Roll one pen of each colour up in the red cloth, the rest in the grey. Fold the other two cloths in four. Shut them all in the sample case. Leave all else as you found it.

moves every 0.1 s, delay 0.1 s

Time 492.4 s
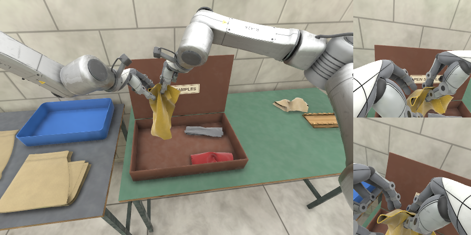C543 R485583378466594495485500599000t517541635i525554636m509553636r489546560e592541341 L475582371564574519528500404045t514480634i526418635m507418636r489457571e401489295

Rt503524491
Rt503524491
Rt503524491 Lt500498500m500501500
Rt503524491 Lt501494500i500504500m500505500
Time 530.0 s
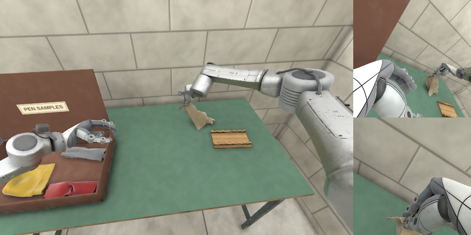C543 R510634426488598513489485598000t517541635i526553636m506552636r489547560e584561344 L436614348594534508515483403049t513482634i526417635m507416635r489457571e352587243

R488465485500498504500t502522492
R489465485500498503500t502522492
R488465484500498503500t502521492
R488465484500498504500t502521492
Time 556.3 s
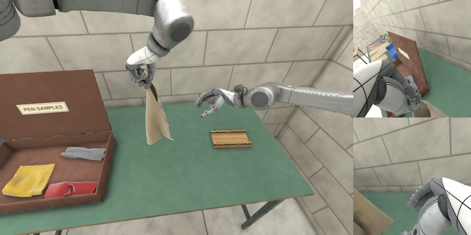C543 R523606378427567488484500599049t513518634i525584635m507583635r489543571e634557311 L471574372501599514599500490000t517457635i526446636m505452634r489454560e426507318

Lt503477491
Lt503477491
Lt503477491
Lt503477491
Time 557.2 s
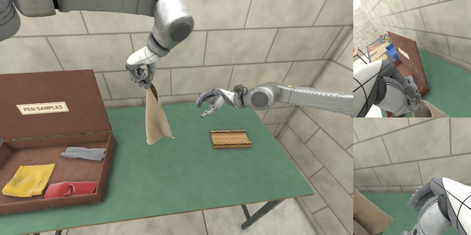C543 R523606378427567488484500599049t513518634i525584635m507583635r489543571e634557311 L471574372501599514599500490000t517457635i526446636m505452634r489454560e426507318

Lt503477491
Lt503477491
Lt503477491
Lt503477491
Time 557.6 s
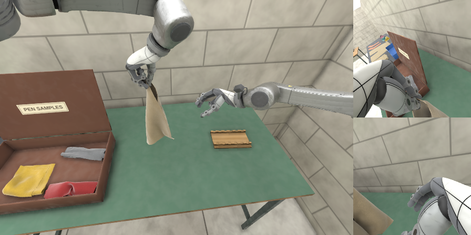C543 R523606378427567488484500599049t513518634i525584635m507583635r489543571e634557311 L471574372501599514599500490000t517457635i526446636m505452634r489454560e426507318

Lt503477491
Lt503477491
Lt503477491
Lt503477491
L499501498500499500500t503477491
R498502498500500501500 L498501497500497500500t503477491
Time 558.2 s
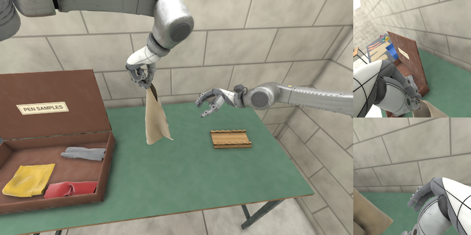C543 R523606378427567488484500599049t513518634i525584635m507583635r489543571e634557311 L471574372501599514599500490000t517457635i526446636m505452634r489454560e426507318

R496505497500501502500 L497501497500494500500t503477491e506496499
R495507497500501502500 L497502497500491500500t503477491e510492497
R494508496500501503500 L497502496500489500500t503477491e512491497
R494509496500501503500 L496503495500488500500t503477491e512492498
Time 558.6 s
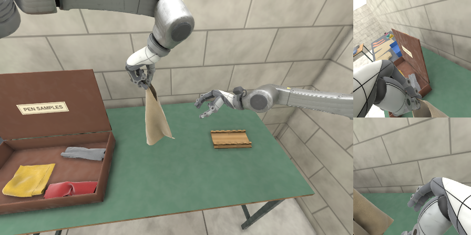C543 R522608377425565489485500599049t513518634i525584635m507583635r489543571e634558311 L471574371500599514600500498000t517457635i526446636m505452634r489454560e428505317

R493509495500502503500 L496502495500488500500t503477491e512493498
R494508496500502503500 L496503495500488500500t503477491e512494498
R494508496500501503500 L496502496500488500500t503477491e511494497
R494508496500501503500 L496502496500488500500t503477491e511495498
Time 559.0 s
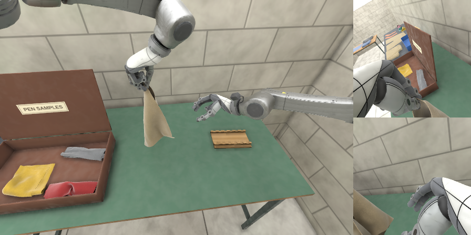C543 R519611376422562490487499599049t513518634i525584635m507583635r489543571e633560312 L469575370498599514599500516000t517457635i526446636m505452634r489454560e433501316

R494508496500502503500 L497502495500488500500t503477491e507499500
R493508496500502503500 L496503495500488500500t503477491
R493509496499502503500 L496503496500489500500t503477491
R493509497499502503500 L496503496500489500500t503477491e505501501
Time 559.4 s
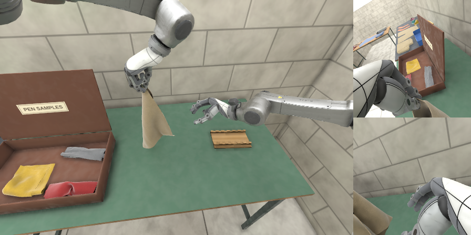C543 R517614375419558492490499599049t513518634i525584635m507583635r489543571e632564312 L468576368495599513594500533000t517457635i526446636m505452634r489454560e435501316

R494509496500501502500 L496503496500488500500t503477491e507498499
R494508495500501502500 L497502495500488500500t503477491e505500500
R494508496500502503500 L496502495500488500500t503477491
R493509496500502503500 L496502496500488499500t503477491
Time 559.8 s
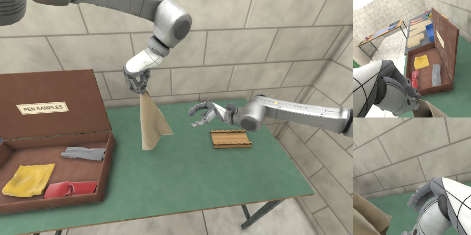C543 R515618374416554493492500600049t513518634i525584635m507583635r489543571e631571311 L467577367493599512588500548000t517457635i526446636m505452634r489454560e437501316

R494509496500502503500 L496503496500489499500t503477491
R494508496500501503500 L496503496500489500500t503477491
R494508497500501503500 L496503496500489500500t503477491
R495507497500502503500 L497502496500490500500t503477491
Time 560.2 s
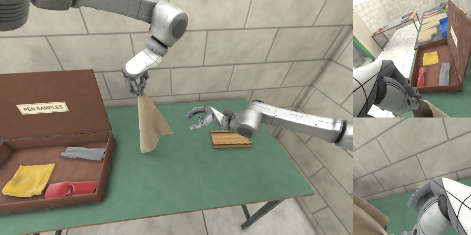C543 R512621373414550495494500600049t513518634i525584635m507583635r489543571e631580309 L465578366491599511578500562000t517457635i526446636m505452634r489454560e437503318

R496506497500502502500 L496502496500491500500t503477491
R496505497500501502500 L497502497500493500500t503477491
R497504497 L498502498500495500500t503477491
L499501498t503477491
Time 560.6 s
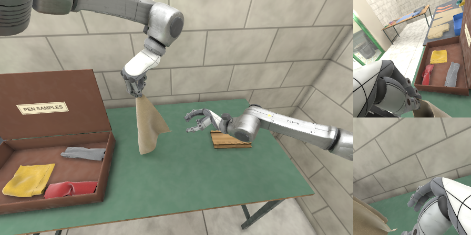C543 R510624372412547496496500600049t513518634i525584635m507583635r489543571e630586307 L464579365490599510569500572000t517457635i526446636m505452634r489454560e435505318

R499500499 Lt503477491
Lt503477491
Lt503477491
Lt503477491
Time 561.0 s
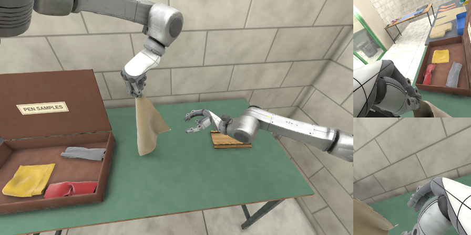C543 R510624372412547496496500600049t513518634i525584635m507583635r489543571e630587307 L464579365490599509568500574000t517457635i526446636m505452634r489454560e435505319

Lt503477491
Lt503477491
Lt503477491
Lt503477491
